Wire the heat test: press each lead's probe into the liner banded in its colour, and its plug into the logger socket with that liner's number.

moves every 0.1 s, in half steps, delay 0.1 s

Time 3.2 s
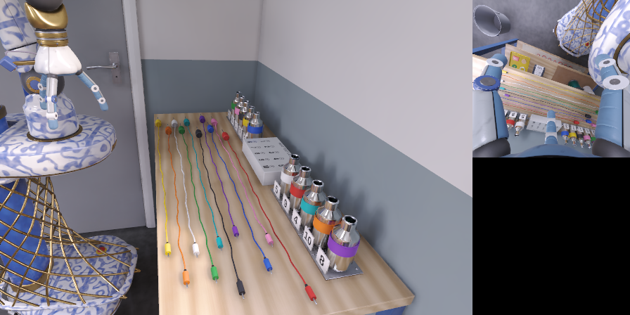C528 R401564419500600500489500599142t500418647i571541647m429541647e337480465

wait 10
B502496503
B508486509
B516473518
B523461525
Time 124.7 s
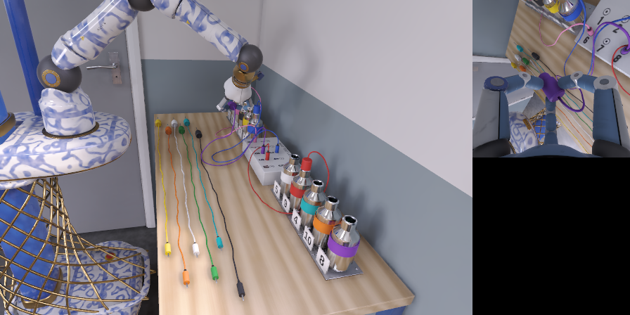C528 R499581497484576563518565427026t500478631i519509631m482509631e437498469

R514488464
R508494479
R504496485i491498495
R503496488
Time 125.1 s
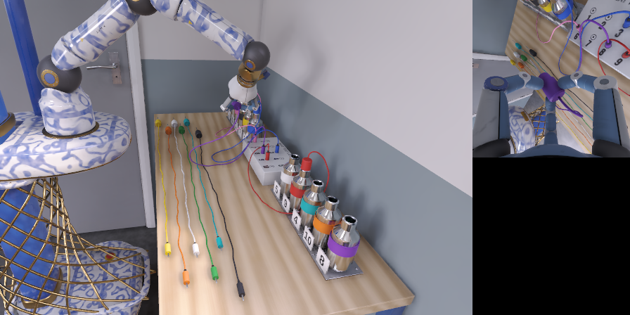C528 R502578489484576563518565427026t500478631i519509631m482509631e439500464

R505496491t500502499
R505496491
R503496488
hold
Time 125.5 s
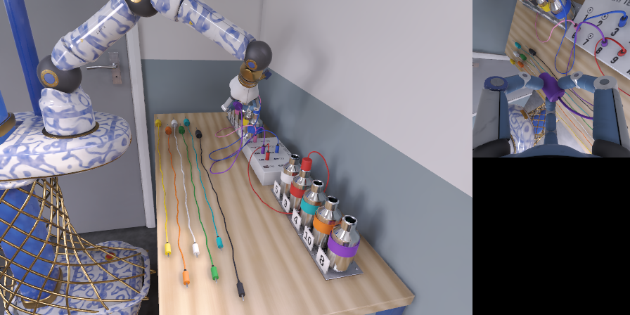C528 R503577487483576563518565427026t500478631i519509631m482509631e439501463

R501498498
hold
hold
hold
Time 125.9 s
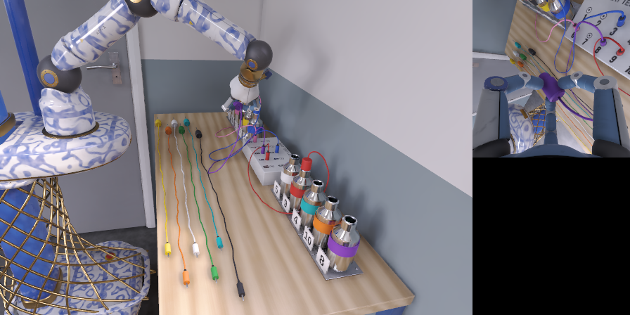C528 R503577486483576563518565427026t500478631i519509631m482509631e439501463

hold
hold
Rm510498495
Ri490498495 B500495500
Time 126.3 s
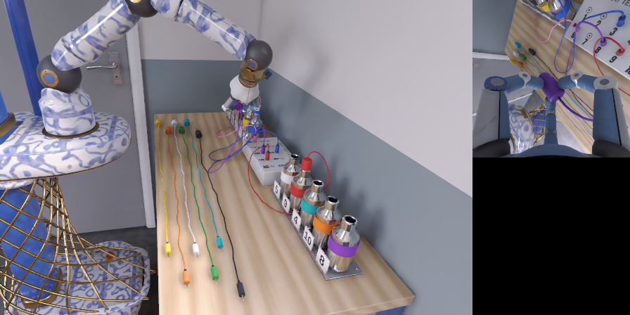C528 R503577486483576563518565427026t500478631i519509631m482509631e439501463

B500486500
B501474500
B501464500
B501456500
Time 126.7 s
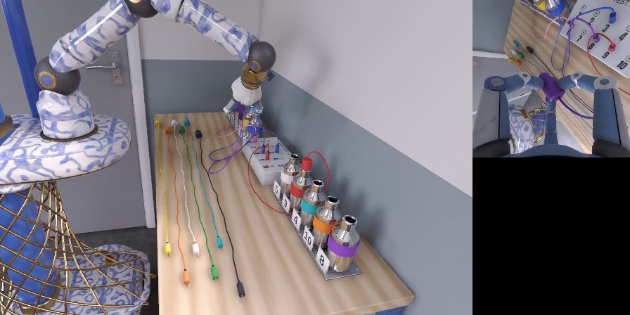C528 R505577479484576563518565427026t500478631i519509631m482510631e441501457

B501451500
B501450500
B501451500
B501455500
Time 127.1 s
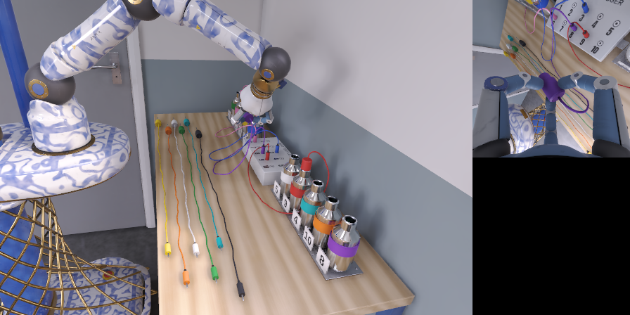C528 R511577458483576563518566427026t500478631i519509631m482510631e447501437

B500462500
B500471500
B500482500
hold
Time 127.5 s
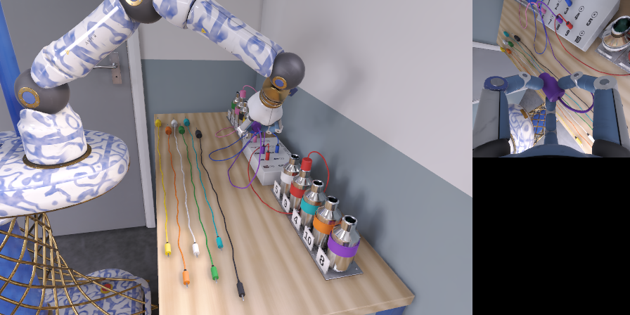C528 R516577443483575564518566427026t500478631i519509631m482510631e451501421

hold
hold
hold
Rt500502500
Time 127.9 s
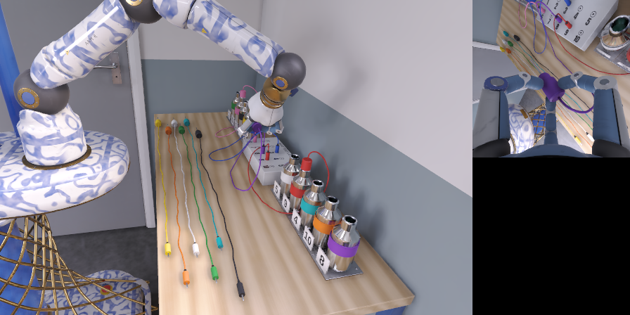C528 R516577443483576563518565427026t500478631i519509631m482510631e452501419

hold
hold
Rt500502499
R503498495499498498500
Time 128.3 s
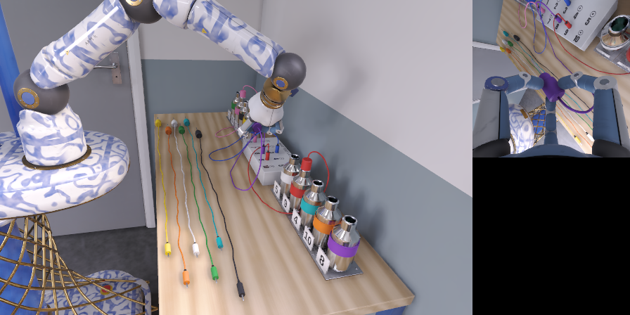C528 R516577443484576563518565427026t500478631i519509631m482509631e452501419

R507498488495494495500
R514498479492490490500
R518496472491486487500
R526494455487480480500
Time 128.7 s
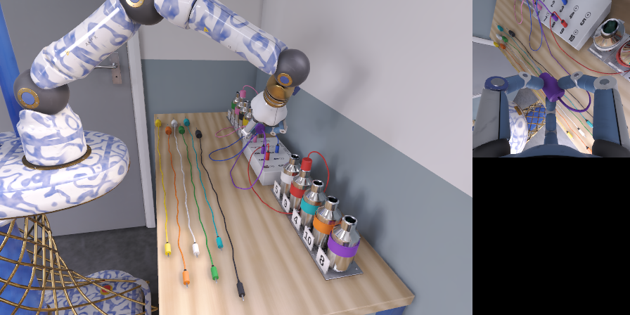C528 R518577439484579559526561425026t500478631i519509631m482510631e452502419

R536494441480474474500
R543494433477470469500i490498494
R546494429476468467500
R546494428476468467500
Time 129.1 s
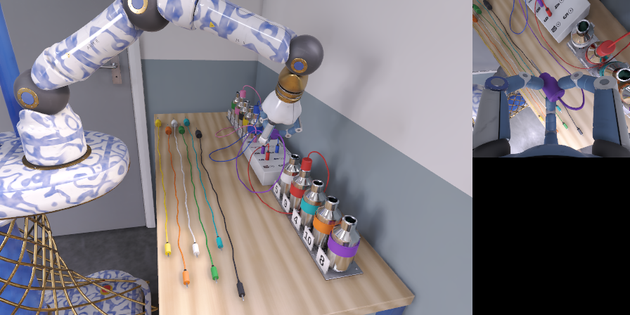C528 R526576425491589544552542426026t500478631i519509631m482510631e454505417

R546492428476466467500
R544492427476466467500i490498495
R544494427476468467500
R544494427476468467500
